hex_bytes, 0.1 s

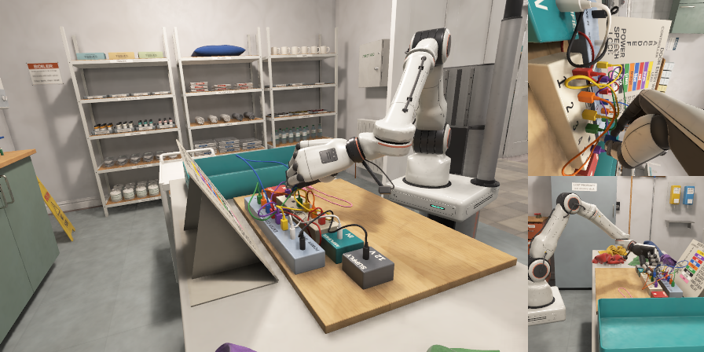R 76 267 793, -37 55 75, -92 -11 -38, 1, tips 24 51 176, 23 82 177, 10 64 90, -15 61 80, -31 59 72. Base. Camera 388, -2 29 96, 100 6 0

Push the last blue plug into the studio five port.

8287FF81C800800800FFF800800800800800800800800800800800800800800800800800800
